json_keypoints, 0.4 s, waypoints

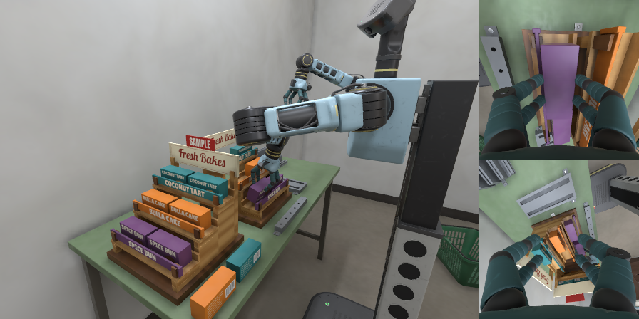R 444 -279 412, 9 23 -97, -93 37 0, 54, tips 18 -35 131, 19 35 131, -19 34 131, -19 -35 131. L 427 69 126, 29 0 -96, 96 -1 29, 42, tips 19 29 131, 19 -29 131, -19 -29 131, -19 29 131. Base. Camera 4 895 532, 52 -80 -31, -84 -54 0
{"right": {"points": [432.7, -306.9, 527.9, 477.7, -293.1, 411.5, 409.4, -265.7, 411.6], "thumb": [18.3, -34.9, 130.5], "index": [18.6, 34.8, 130.5], "middle": [-18.6, 34.1, 130.5], "ring": [-18.6, -34.6, 130.9]}, "left": {"points": [392.5, 69.5, 241.3, 456.3, 68.9, 135.1, 397.2, 69.6, 117.5], "thumb": [18.8, 29.3, 131.0], "index": [18.6, -28.6, 130.8], "middle": [-18.6, -28.7, 130.7], "ring": [-18.6, 29.1, 130.8]}, "base": [0.0, 0.0, 0.000]}

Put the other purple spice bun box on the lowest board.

{"right": {"points": [432.1, -305.8, 528.0, 477.9, -293.2, 411.8, 409.2, -266.1, 411.1], "thumb": [18.3, -35.1, 130.5], "index": [18.6, 35.2, 130.5], "middle": [-18.6, 33.2, 130.6], "ring": [-18.6, -34.8, 130.9]}, "left": {"points": [393.0, 68.3, 230.4, 449.5, 68.6, 122.0, 404.7, 69.1, 108.7], "thumb": [18.8, 20.6, 129.0], "index": [18.6, -14.6, 128.1], "middle": [-18.6, -14.8, 127.0], "ring": [-18.6, 15.0, 127.8]}, "base": [0.1, 0.0, 0.000]}
